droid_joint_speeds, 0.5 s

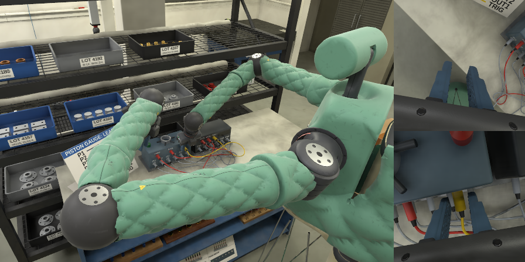R joints 89 28 -108 114 -118 80 -66, 704 -20 86, 32 -13 -94, -38 -92 0, 25. L joints 109 65 -104 128 -97 83 -107, 655 305 309, 25 4 -97, 18 -98 0, 23. Torso joints 788. Camera -21 901 957, 49 -68 -55, -80 -60 3

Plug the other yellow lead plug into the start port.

[0.02, 0.00, 0.01, 0.02, 0.02, 0.02, 0.00, 0.77, 0.00, 0.00, 0.00, 0.00, 0.00, 0.00, 0.00, 0.79, 0.000]
